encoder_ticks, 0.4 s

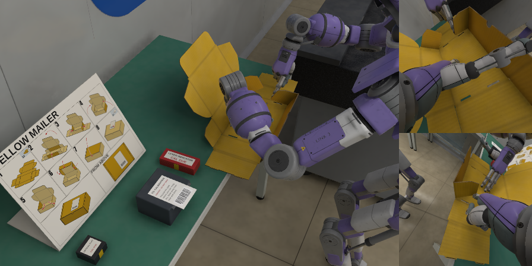R joints 58 44 -32 110 71 -88 -41, 437 -175 835, -2 -20 -98, 14 97 -20, 0, tips 26 84 87, 22 143 97, 5 40 64, -10 38 58. L joints 68 29 -39 95 60 -96 -42, 484 132 820, -5 32 -95, -10 94 32, 96, tips 122 -1 31, 27 -144 96, 4 -160 94, -18 -145 98. Torso joints 406. Base. Camera 89 1122 1821, 35 -63 -69, -88 -48 -1
2707,2547,1679,3297,2857,1044,1585,0,26,84,87,22,143,97,5,40,64,-10,38,58,2817,2373,1608,3127,2730,952,1570,96,122,-1,31,27,-144,96,4,-160,94,-18,-145,98,406,0,0,2048

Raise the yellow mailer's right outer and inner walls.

2407,2707,1909,3338,2996,1272,1509,0,26,84,87,27,144,97,5,40,64,-10,38,58,2832,2361,1574,3104,2709,922,1568,96,122,-1,31,27,-144,97,13,-148,108,-18,-146,96,406,0,0,2048
